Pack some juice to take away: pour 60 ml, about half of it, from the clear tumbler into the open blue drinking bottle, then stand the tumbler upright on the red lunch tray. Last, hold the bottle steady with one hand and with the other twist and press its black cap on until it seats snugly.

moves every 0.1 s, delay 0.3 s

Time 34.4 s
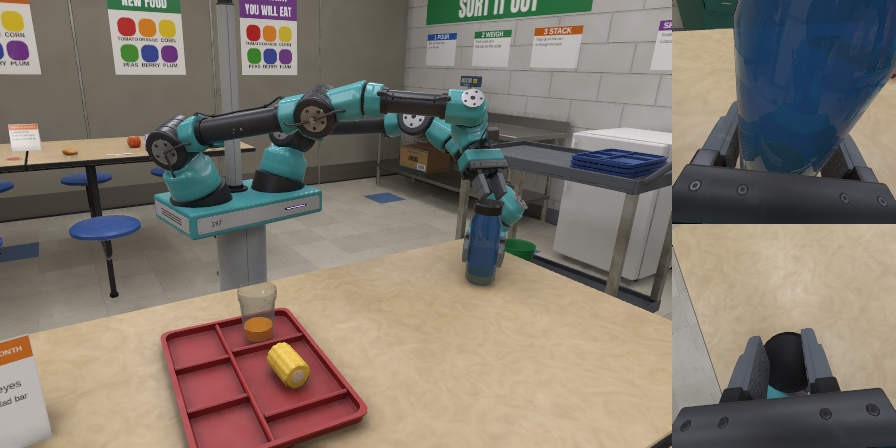C519 R594574512517572432403500476034 L592610512464509407407500536068

R474468496500500500540 L501500502
R465471493500500500540 L505498513
R463480494501500500539 L510497525
R468484495 L514494536
R475488496 L516491542
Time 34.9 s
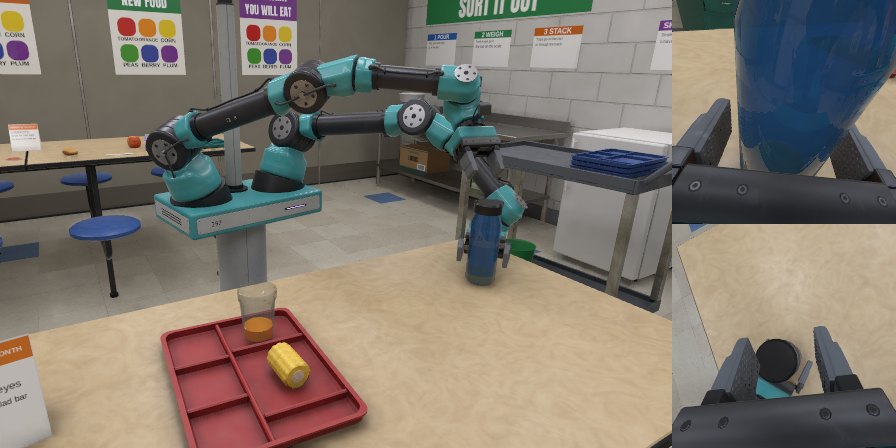C519 R584558510517571432403500476064 L592610514464509407407500536094

R487494497 L517484542
R495498498 L515479538
L513479531
L509484522
L504492512
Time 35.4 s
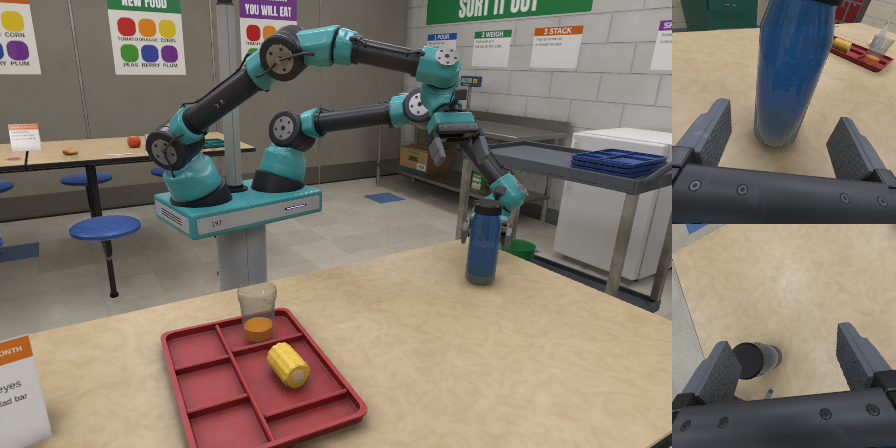C519 R573552508517572433403500476094 L601603535464509407407500536094

hold
L500500500
hold
hold
hold
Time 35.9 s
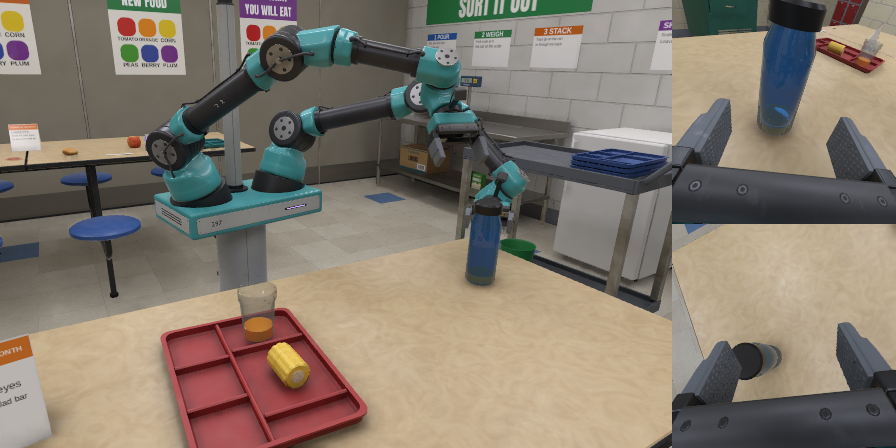C519 R573553508517572433403500476094 L603598541464509407407500536094

hold
hold
hold
hold
hold
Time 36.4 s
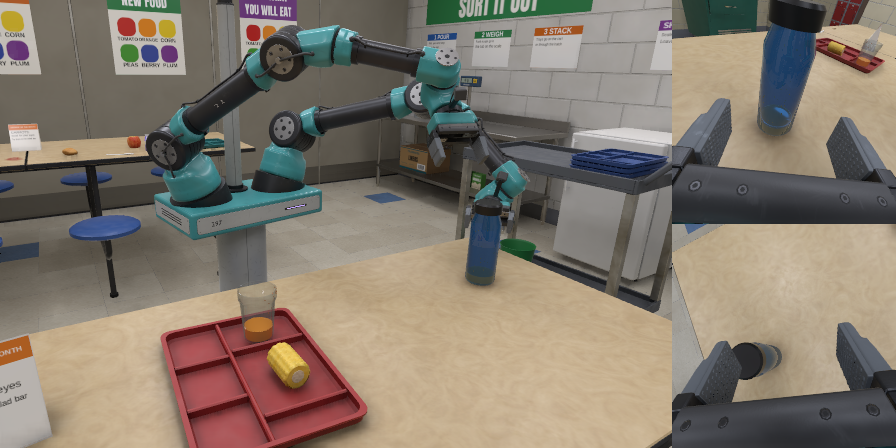C519 R573553508517572433403500476094 L603598541464509407407500536094

hold
hold
hold
hold
hold
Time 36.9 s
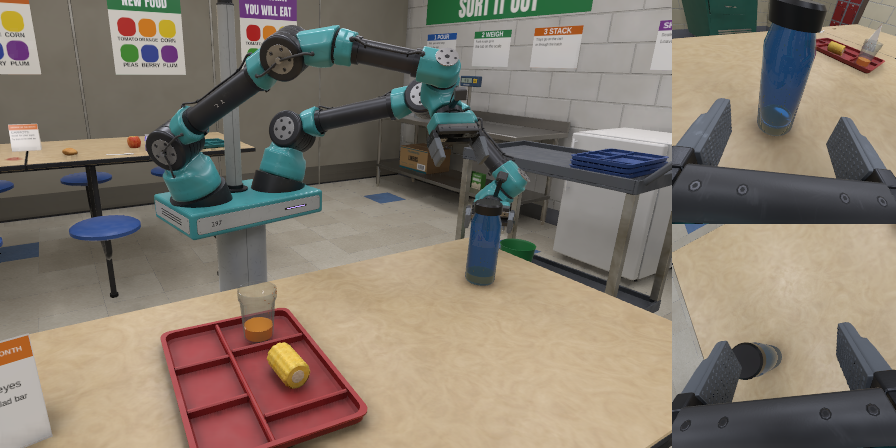C519 R573553508517572433403500476094 L603598541464509407407500536094

hold
hold
hold
hold
hold
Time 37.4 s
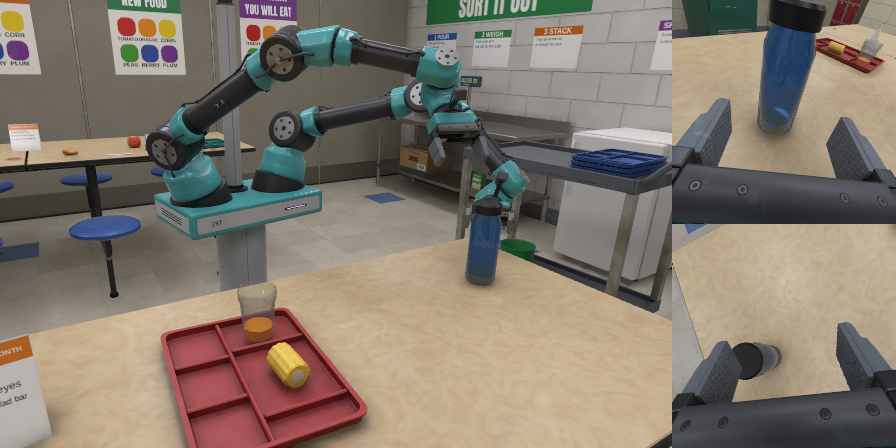C519 R573553508517572433403500476094 L603598541464509407407500536094

done
